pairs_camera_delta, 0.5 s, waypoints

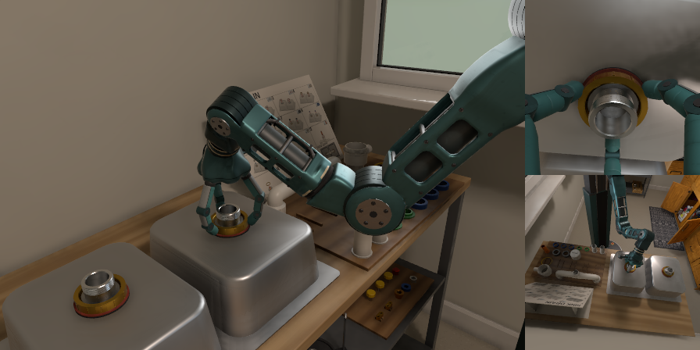R -67 83 808, 4 90 43, 41 38 -83, 71, tips 0 -43 152, 38 22 152, -37 22 152. Base. Camera 553, -4 -90 -43

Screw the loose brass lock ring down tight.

position x=+0 y=-1 z=+0 rotation rx=+0.5 ry=+11.3 rz=+5.3 grip=-15 thumb thumb_x=+0 thumb_y=+11 thumb_z=-2 index index_x=-17 index_y=-9 index_z=-4 middle middle_x=+16 middle_y=-9 middle_z=-4 | base forward=+0 left=+0 turn_left=+0.0
